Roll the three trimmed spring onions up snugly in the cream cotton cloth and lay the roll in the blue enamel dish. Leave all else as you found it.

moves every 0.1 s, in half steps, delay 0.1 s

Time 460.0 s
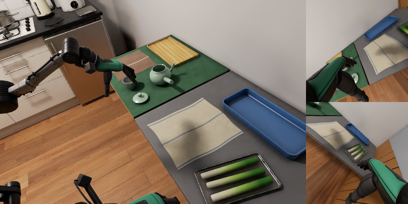C542 R476637294499600500585500553096t515488623i521606624m504606625r487607622l472604602e400600218 L449615402500600500415499448096t515512623i521394624m504394625r487393622l472396602e348595386

hold
B502501500
B506503499
B512507497
B518510496
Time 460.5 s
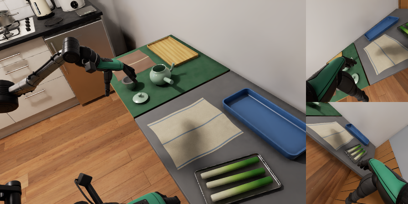C542 R476637295500600501585500553096t515488623i521606624m504606625r487607622l472604602e401600219 L450614402500600500415500448096t515512623i521394624m504394625r487393622l472396602e349595387

B523514495
B528516494
R501500503 B533519493
B537521492
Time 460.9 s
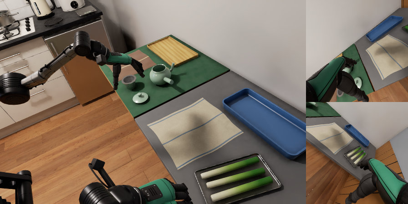C542 R482637304500600501586500552096t515488623i521606624m504606625r487607622l472604602e404600227 L458615412500600500414500449096t515512623i521394624m504394625r487393622l472396602e355595396

L502500501 B540523492
B542523491
B543524491
B544524491
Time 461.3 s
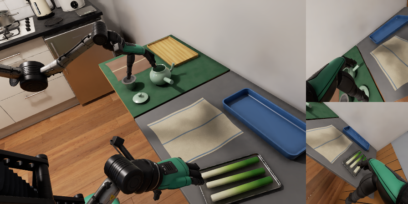C542 R492637318500600500587500549096t515488623i521606624m504606625r487607622l472604602e412600243 L470615426500600500413499451096t515512623i521394624m504394625r487393622l472396602e367595412

B543524491
B541523491
B538522492
B535520493
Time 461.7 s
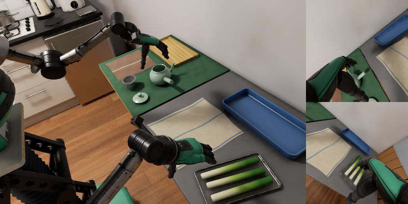C542 R502637332499600500588500547096t515488623i521606624m504606625r487607622l472604602e420600259 L483615440500600499411499454096t515512623i521394624m504394625r487393622l472396602e380595429

B531518494
B527515494
B522512495
B515509497
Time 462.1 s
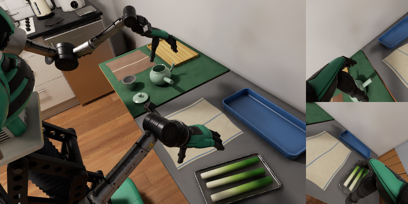C542 R510637342499600500589500545096t515488623i521606624m504606625r487607622l472604602e427600271 L493615451499600499411499455096t515512623i521394624m504394625r487393622l472396602e390595442

B509505499
hold
hold
hold
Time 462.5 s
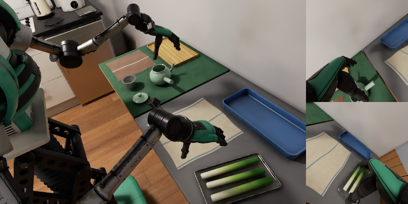C542 R512637344499600500589500545096t515488623i521606624m504606625r487607622l472604602e430600275 L495615453499600499410499456096t515512623i521394624m504394625r487393622l472396602e393595446

hold
hold
R504500502500504500500 L500500500
R506498496500512500500r500498500l500499501 L495500496500502500500t500498501i500502501m500502500r500503500l500502501
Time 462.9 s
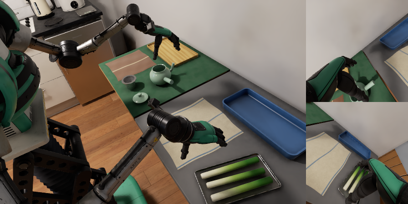C542 R512637344500600501589500545096t515488623i521606624m504606625r487607622l472604602e429600275 L495615453500600500410499456096t515512623i521394624m504394625r487393622l472396602e393595446

R510498491500522500500t500505501i500497501m500499500 L491498492500504500500t500495502i500503501
R513496490500528500500t500502501i500498501m500498500 L487498490500506500500t500498501i500502501r500502500l500501500
R517496490500534500500t500507502i500496501m500496500r500499500l500499501 L487498490501506498500t500493502i500503501m500501500r500502500l500501501
R519496491500536500500t500501500m500498500r500498500 L485500489501506498500t500487503i500507502m500503501r500504500l500503502
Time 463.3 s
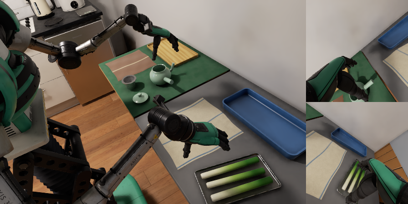C542 R514636342499600501596500530096t515491624i521604625m504605625r487605622l472603603e429602277 L493615451500600500409500458096t515508624i521397625m504396625r488396622l472398603e392596447

R519498491498536499500t500503501i500501500m500500501r500498500l500498501 L486498487500508500500t500498500i500503500m500505500l500501501
R520498489498536499500t500507501i500501499m500499500r500497500l500498501 L486498487500508500500t500494501i500502500m500502500r500503500l500503502
R518498488500538500500t500500499i500502499m500496500 L486498487500508500500t500506498i500497499r500502500l500501500
R518496488500538500500t500507501m500498500r500497500l500499500 L486498487500506500500t500500499i500503500m500505500r500505500l500503502
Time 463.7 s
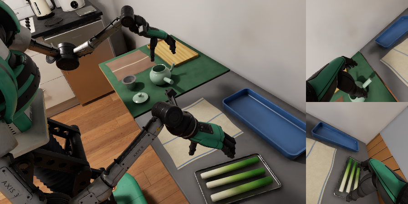C542 R519636340500600501600500503089t515497625i521598627m504603626r488602622l472599605e430605284 L490614449501600500407501463085t515501626i521402626m504399625r488400622l472400605e388597447

R518496488498536499500t500497499i500505499m500499500 L485500489500506500500i500503500m500505500l500501501
R520496489498536499500t500499500i500503499m500496500r500497500 L486500487500508500500t500498500r500505500
R519498491500538500500t500498499l499502499 L486498487500508500500t500497500i500502500m500504500l501502501
R519498491500538500500t500501500i500501499m500496500r500497500l499502499 L486498487500506500500t500497500i500503500m500505500r500504500l501505502
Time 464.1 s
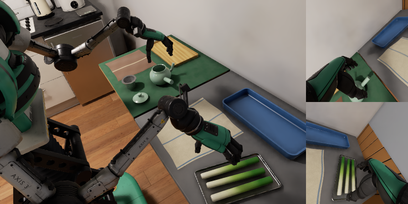C542 R523635338500600501597500476087t515496625i521597627m504599626r488599622l473595607e432607291 L487614446501600500405501468082t515501625i521404626m504404625r488406622l472403606e386598447

R518496488498536499500m500498500 L486500487500506500500m500505500l500504502
R518496488498536499500t500503500i500501498m500497500r500497500l500501500 L486500487500508500500t500497500i500502500m500505500r500504500
R518498488500536500500t500504501i500504499m500499500r500499500 L486498487501508498500i500502500l500503501
R519498491499536502500t500516501i500499500m500496500r500499500 L485498489499506497500t500497500i500502500m500505500r500504500l500504501
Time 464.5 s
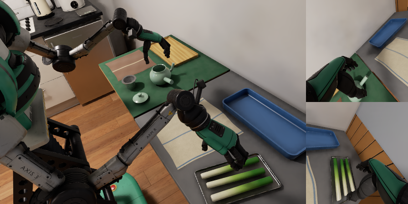C542 R527635335500600501587500451082t515499625i521595627m504595625r488596622l473595607e436607299 L484614443501600501404502473074t515498625i521407626m504410625r488410621l472407608e383599448

R519496491499536502500t500502500i500501499m500498500r500498500l500499500 L486498487498506499500i500502500m500503500l500503501
R520496489498538499500t500499499i500496499m500497500r500496500l500498501 L486498487500506500500t500497500i500505500m500504500r500504500l500502500
R518498488498538499500t500496499i500501499r500497500 L486498487500508500500i500502500m500503500r500503500
R518496488500536500500t500511500i500497501m500495500r500497500l500498501 L486500487500508500500t499497500i500504500m500504500r500505500l499500499
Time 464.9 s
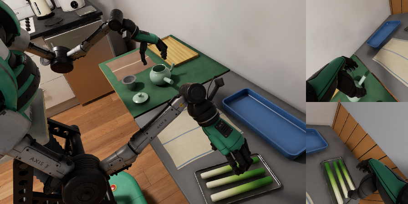C542 R531634333500600500570500429076t515503625i521594626m504593626r488593622l473594607e441606307 L481614441503600500403503478067t516495625i521411626m504414625r488414621l473415610e380601448

R520496489500536500500t500501500i500498500m500498500l500498501 L486498487500508500500m500503500l499498499
R520496489498536499500t500500499m500497500r500497500l500497501 L486498487500506500500t500495500i500505500m500504500r500504500
R519498491498536499500t500496499i500495499 L485498489500506500500t500497500i500502500l499494498
R517498490500536500500t500507500i500501500m500497500r500498500l500498501 L486500487500508500500t500495500i500504500m500505500r500504500l499492498
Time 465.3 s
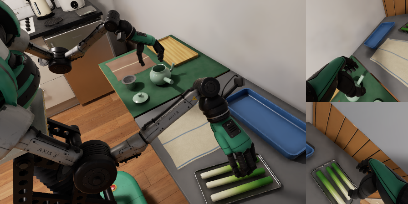C542 R535634331500600500549500413070t515506625i521592626m504589626r488590622l473591608e447603314 L478613438503600500402503483059t515491625i521415626m504419626r488419622l473417611e377601449

R517496490500536500500t500501500i500501500r500498500 L486500487500508500500m500503500
R517496490500532500500i501497500r500498500l500498500 L488498488500506500500i500503500m500503500r500503500
R512498492500524500500i500498500l500499500 L490498493500504500500t500496500i500504500
R507498494500516500500i500497500 L493500495
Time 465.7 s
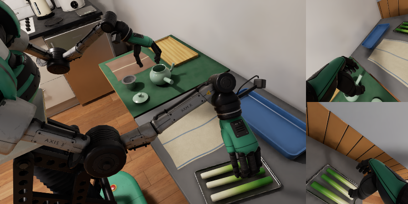C542 R539633329500600500526500404066t515508624i521590626m504587626r488588622l473589609e453598320 L476613436503600500401503488052t515488625i521419626m504423626r488422622l472410609e375602449

Rt500503500i500500499m500499500 Lt500493499i500503499m500502499
Rt500509500i500497500m500498500 Lt501484498i500508499m500504499l500501500
R500500500t500499500i500500499m500500499 L500498500t500499500i500502500m499500500l500505500
Rt500497500i500498500m500501500 Lm500498500l500511500
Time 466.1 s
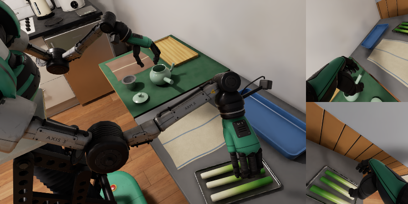C542 R540633328500600500521500402060t515512624i521588625m504586626r488587622l472589609e455596322 L475614435503600500401503488036t515476624i521425625m504426625r488423622l472411609e374602449

Rm500501500 Li500497500
Lm500499500
R500504500 L500504500
R500516500e500516504 L500516500e499516502
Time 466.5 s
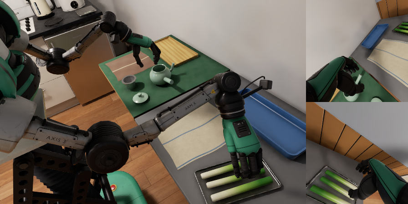C542 R540633328500600500522500402064t515508624i521587625m504587625r488587622l472589609e455596322 L475613435503600500401503488044t515483625i521423625m504423625r488423622l472421609e374602449

R500532500e497538512 L500532500e501534503
R500550500e496554515 L500548500e499550502
R500556500e496554515 L500554500e498552499
R500548500e496550514 L500548500e500548500
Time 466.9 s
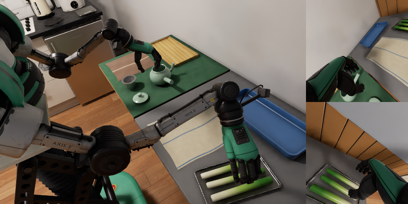C542 R540642328500600500522500402064t515508624i521586625m504587625r488587622l472589609e454602324 L475622435503600500401503488044t515483625i521423625m504423625r488423622l472421609e374608449

R500542500e498548510 L500542500e501546503
R500540500e500548511 L500540500e503544503
R500540500e500548511 L500540500e503546503
R500538500e499548513 L500538500e504546502
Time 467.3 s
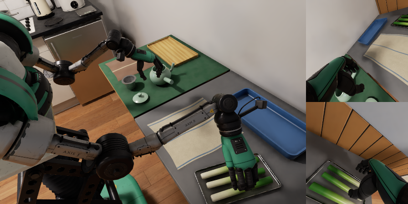C542 R540652328500600500522500402064t515508624i521586625m504587625r488587622l472589609e454613326 L475632435503600500401503488044t515483625i521423625m504423625r488423622l472421609e374618449

R500534500e498548514 L500534500e506544502
R499524502e500546515 L500524500e509542504
R500508500e501528513 Le507526503
hold
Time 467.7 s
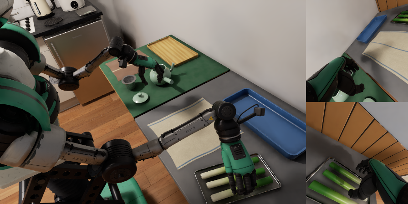C542 R540658328500600500522500402064t515508624i521586625m504587625r488587622l472589609e453623329 L475638435503600500401503488044t515483625i521423625m504423625r488423622l472421609e375627450

hold
hold
hold
R498510499
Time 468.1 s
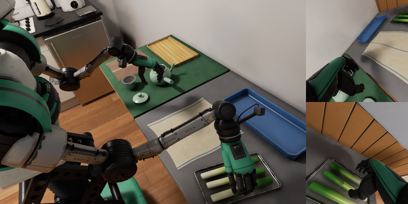C542 R540657328500600500522500402064t515508624i521586625m504587625r488587622l472589609e453624330 L475637435503600500401503488044t515483625i521423625m504423625r488423622l472421609e376628450

R498520499t500499500
R497534497
R498540495500502500500t500501500r500498500l500498500
R497534497t500505500i500497500m500499500
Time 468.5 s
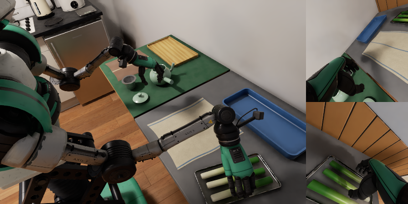C542 R539662328500600500522500402065t515507624i521586625m504587625r488587622l472589609e452625329 L475638435503600500401503488044t515483625i521423625m504423625r488423622l472421609e376628450

R498522499t500502500m500498500l500497500
R499512502498500499500t500502500i500498500m500499500r500497500l500498500
R500504504t500506500i500496500m500497500r500495500l500496500
R499500506t500499500i500496500m500495500
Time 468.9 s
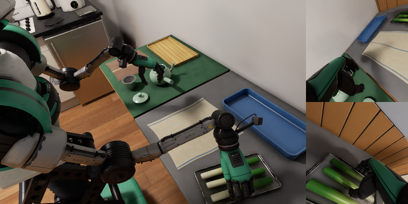C542 R539667328500600500521500402060t515510624i521584625m504585625r488584622l473585609e452625329 L475638435503600500401503488044t515483625i521423625m504423625r488423622l472421609e376628450

R498500506t500499500i500495500m500495500r500495500l500495500
R498502504i500496500m500495500
R498504504t500504500i500499500m500500499r500497500l500497500
R499506502t501510500i500497500m500499500
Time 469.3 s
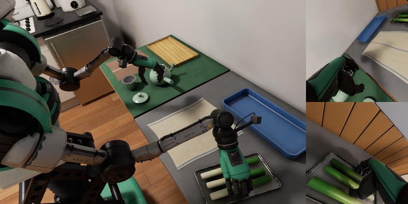C542 R539667329500600499521499402054t515510624i521579625m504579625r488579622l473580609e452625330 L475638435503600500401503488044t515483625i521423625m504423625r488423622l472421609e376628450

R499508502t501512499i500496500m500499500r500497500l500497500
R500508500t501514498i500493499m500496500r500496500l500496500
R500508500t500513498i500492499m500494499r500494500l500495500
Rt500511498i500492499m500494499r500496500l500495500
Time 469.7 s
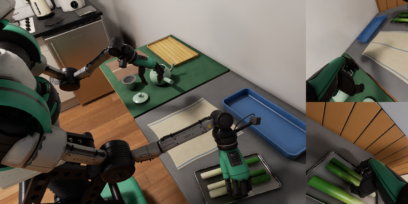C542 R539668329500600499521499402040t516521624i521575625m504577625r488576622l472576609e451625330 L475638435503600500401503488044t515483625i521423625m504423625r488423622l472421609e376628450

Rt501511498i500492499r500498500
R500504500t501512498i500492499m500496500r500497499l500497500
hold
hold
Rr500498500
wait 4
R500502500
R500490500
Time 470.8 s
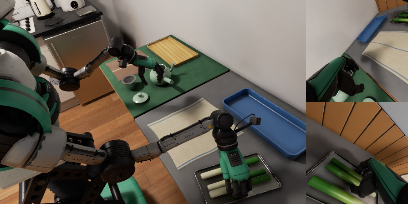C542 R539668329500600499521499402038t515521624i521574625m504575625r488575622l472571609e452625330 L475638435503600500401503488044t515483625i521423625m504423625r488423622l472421609e376628450

R499474502m500497499
R498452504500498500500
R496438509500492500500
R490450519500482500500 L498498499
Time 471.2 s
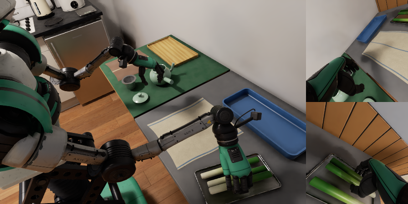C542 R539662330500600500522500402038t516521624i521574625m504574625r488574622l472571609e452625330 L475638435503600500401503488044t515483625i521423625m504423625r488423622l472421609e376628450

R483474530500474500500
R479492539500468500500
R479498543500464500500
R479500543499462502500
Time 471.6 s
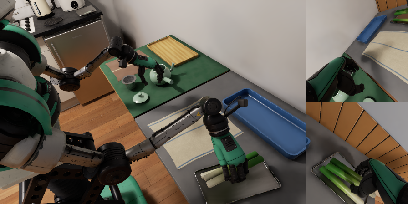C542 R535656336500600500541499409038t516521624i521574625m504574625r488574622l472571609e448628330 L475638435503600500401503488044t515483625i521423625m504423625r488423622l472421609e376628450

R477500543500462500500
R478500541502464501500
R479500543502464501500e480514476
R479498543500462500500e490512463
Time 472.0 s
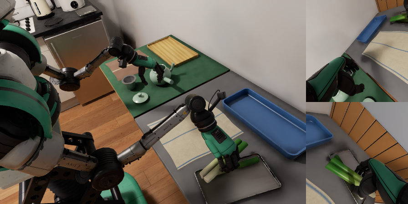C542 R531657345500600500564500423038t516521624i521574625m504574625r488574622l472571609e441632329 L475638435503600500401503488044t515483625i521423625m504423625r488423622l472421609e376628450

R478500541500462500500e495510456
R478500541500464500500e498506458
R480500541500464500500e502502460
R479500543502462501500e503500462
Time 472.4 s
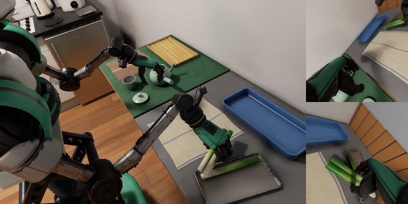C542 R526657355500600499583499444038t516521624i521574625m504574625r488574622l472571609e440634321 L475638435503600500401503488044t515483625i521423625m504423625r488423622l472421609e376628450

R477500543502462501500e499502471
R478498541502464501500e495504481
R477500543502464501500
R479498543500462500500
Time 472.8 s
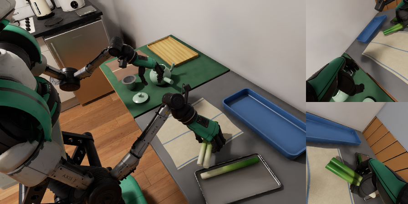C542 R521657363500600500595500468038t516521624i521574625m504574625r488574622l472571609e439634314 L475638435503600500401503488044t515483625i521423625m504423625r488423622l472421609e376628450

R479500543500462500500
R479500543500462500500
R478500541502464501500
R478498541502464501500
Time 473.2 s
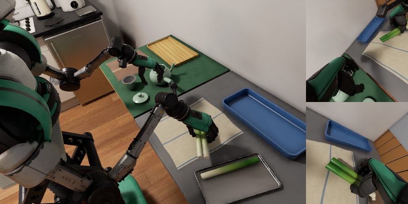C542 R517657373500600499600500495038t516521624i521574625m504574625r488574622l472571609e439634312 L475638435503600500401503488044t515483625i521423625m504423625r488423622l472421609e376628450

R477500543500464500500t500513497
R479500543500462500500
R479498543502462501500
R480498541502464501500t500512498
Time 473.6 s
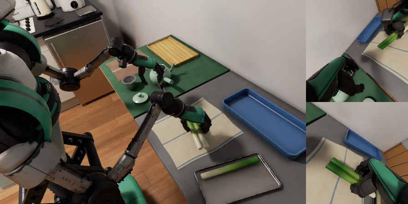C542 R512657382500600499597500522038t516522624i521574625m504575625r488574622l472571609e439634311 L475638435503600500401503488044t515483625i521423625m504423625r488423622l472421609e376628450

R481502540500466500500
R486514529500474500500
R491524516502486501500
R496520505
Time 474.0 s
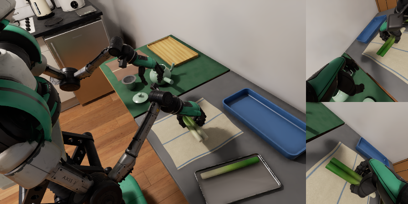C542 R508659389500600499590500543038t516521624i521574625m504575625r488574622l472571609e440634311 L475638435503600500401503488044t515483625i521423625m504423625r488423622l472421609e376628450

hold
R500500500500500500500
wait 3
Rt499513497
hold
hold
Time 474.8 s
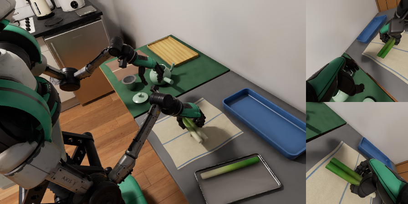C542 R508661389500600500590500544038t516521624i521574625m504575625r488574622l472571609e439634311 L475638435503600500401503488044t515483625i521423625m504423625r488423622l472421609e376628450

hold
Rt500512498
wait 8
Rt501513497
hold
hold
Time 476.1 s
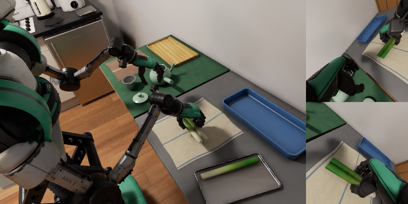C542 R508661389500600500590500544038t515521624i521574625m504575625r488575622l472571609e439634311 L475638435503600500401503488044t515483625i521423625m504423625r488423622l472421609e376628450

hold
hold
hold
hold
hold
hold
Rt500512498
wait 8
Rt500513497
hold
hold
Rm500496499r501497499
hold
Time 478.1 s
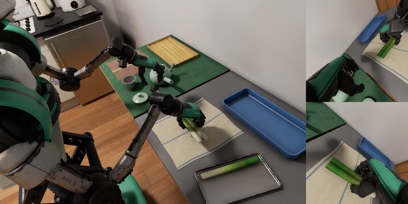C542 R508661389500600500590500544038t516522624i521574625m504575625r488575622l472571609e439634311 L475638435503600500401503488044t515483625i521423625m504423625r488423622l472421609e376628450

Ri499493499
Rr500499500
Rm500497499
hold
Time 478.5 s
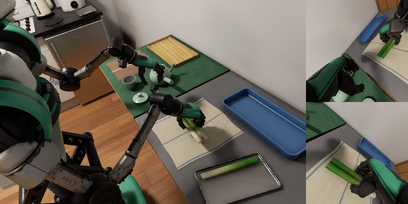C542 R508661389500600500590500544038t516522624i520574625m504574625r488574621l472571609e439634311 L475638435503600500401503488044t515483625i521423625m504423625r488423622l472421609e376628450

R500508500500498500500i500492499r500498500
R498518499
R499526497500498500500m500496499
R501526498500498500500t500510498i500493499m500497499
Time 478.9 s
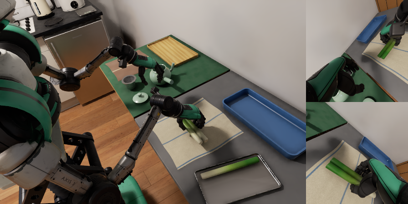C542 R508664389500600500590501545038t516522624i520574625m504575625r488575622l472571609e439634310 L475638435503600500401503488044t515483625i521423625m504423625r488423622l472421609e376628450

R500524500t500504500i500497500m500499500r500499500
R500518500t500499500i500501500m500501500r500501500
R500510500t500499500l500501500
Rt500498500i500502500m500502500r500503500l500503500
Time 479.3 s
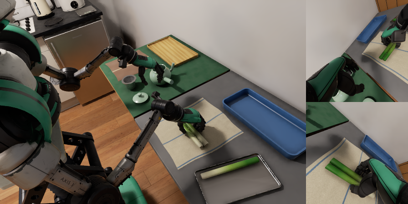C542 R508668389500600500589500545040t516520624i520575626m504575625r488575622l472571609e438635310 L475638435503600500401503488044t515483625i521423625m504423625r488423622l472421609e376628450

Rt500498500i500503500m500503500r500503500l500504500
Rt500497500i500504500m500504500r500504500l500504500
Ri500503500m500501500
Ri500501500r500501500
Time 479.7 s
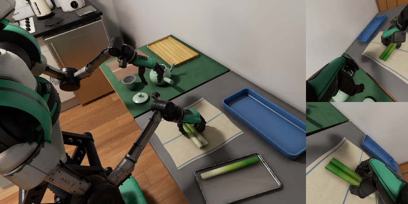C542 R508669389500600500589501545046t515517624i520578626m504579625r488579622l472575609e438635309 L475638435503600500401503488044t515483625i521423625m504423625r488423622l472421609e376628450

Rt500498500m500499500l500505500
R500490500
R500480500i501500500
R502468496500502500500
R503460493500508500500t500501500i501499500r500499500
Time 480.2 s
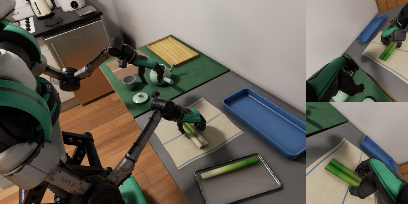C542 R508667389500600500589500545048t515515624i520579626m504578625r488579622l472580609e438635310 L475638435503600500401503488044t515483625i521423625m504423625r488423622l472421609e376628450

R509466484500518500500i500499500
R515480476500528500500i500498500m500499500l500499500
R518492468500534500500
R519496467500536500500t500501500m500499500r500499500l500498500
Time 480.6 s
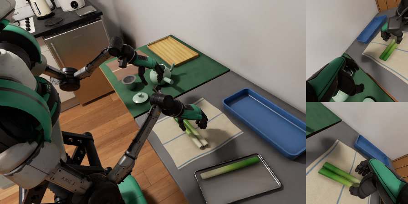C542 R510660386500600500594500534047t515516624i521578626m504578625r488578622l472580609e439634311 L475638435503600500401503488044t515483625i521423625m504423625r488423622l472421609e376628450

R518498468498536499500t500504500i500498500e499500506
R519498467498536499500t500501500m500499500r500498500
R519496467500538500500t500503500i500497500
R519498467500538500500t499500500i500499500m500499500l500499500e508496508
